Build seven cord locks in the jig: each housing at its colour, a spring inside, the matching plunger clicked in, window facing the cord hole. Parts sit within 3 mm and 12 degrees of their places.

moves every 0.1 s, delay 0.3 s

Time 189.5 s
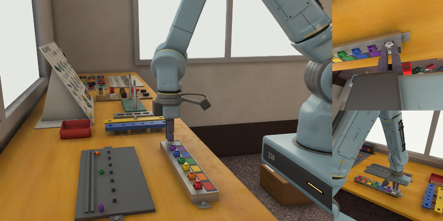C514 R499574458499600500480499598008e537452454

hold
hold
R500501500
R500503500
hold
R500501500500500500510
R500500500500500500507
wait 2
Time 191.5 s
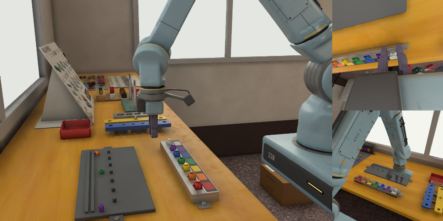C514 R486571454500600500479500598020e534454452

R459506487
R463507489
R474509493
R483508495
R492505497
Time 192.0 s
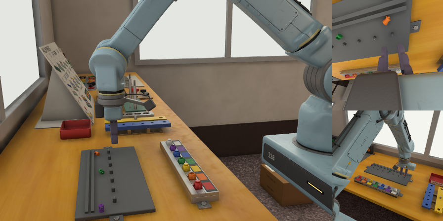C514 R460573447500600500479500598020e520469447

hold
hold
hold
hold
R500503501
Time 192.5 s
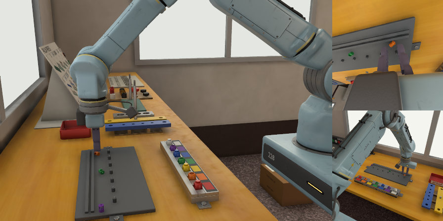C514 R454576445500600500479500598020e517473446

R500507502
R500510502
R500510501
R500506500
hold
hold
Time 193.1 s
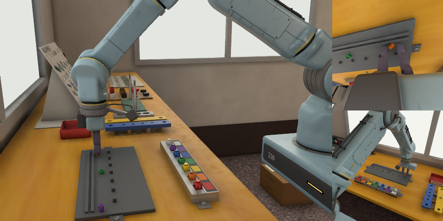C514 R454579446500600500479500598020e515475447

R500500500500500500480
hold
hold
hold
hold
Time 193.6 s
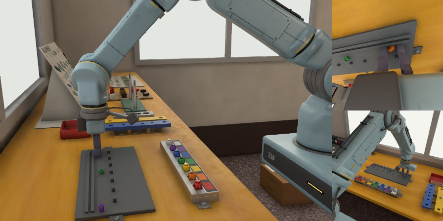C514 R454580446500600500479500598015e515476447

hold
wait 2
R500496500
R500492499
R505489494500504500500
R511488488500509500500
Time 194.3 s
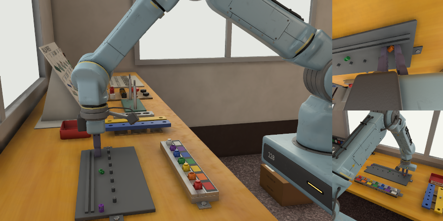C514 R454579446500600500479500598014e515475447

R521490479500513500500
R528492471500515500500
R531496467500515500500
R531500468500515500500
R529504470500516499500
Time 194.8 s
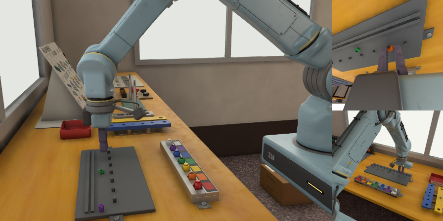C514 R462574436499600500497500600014e522468439

R526506473500516499500
R518509482500513500500
R511510489500511500500
R505509495500506500500
R501508498500502500500
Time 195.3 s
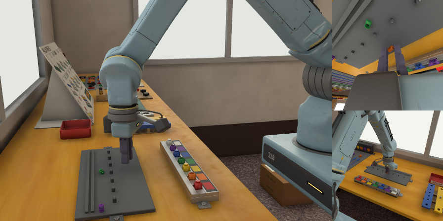C514 R476576422499600500525500597014e528463427

R500505500
R500503501
R500501501
hold
hold
